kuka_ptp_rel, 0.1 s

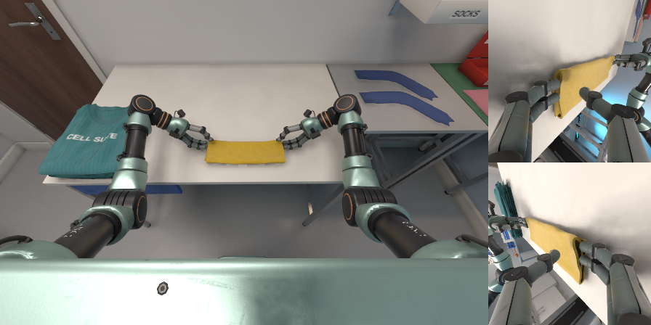R joints 33 11 67 61 -103 92, 572 -153 841, -6 76 -64, 5 -64 -77, 29, tips 0 -23 146, 12 23 147, -12 23 147. L joints 32 11 69 61 -103 94, 570 146 844, -4 -77 -64, -4 -64 77, 29, tips 0 23 146, 12 -22 147, -12 -23 147. Torso joints 662. Base. Head 0 58. Camera 123 0 1409, 53 0 -85, 0 -100 0

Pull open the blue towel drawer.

R: PTP_REL {A1 0.09, A2 0.41, A3 -0.28, A4 0.31, A5 -0.07, A6 -0.26}
R: GRIP(28.6)
L: PTP_REL {A1 0.06, A2 0.40, A3 -0.12, A4 0.33, A5 -0.11, A6 -0.13}
L: GRIP(28.8)
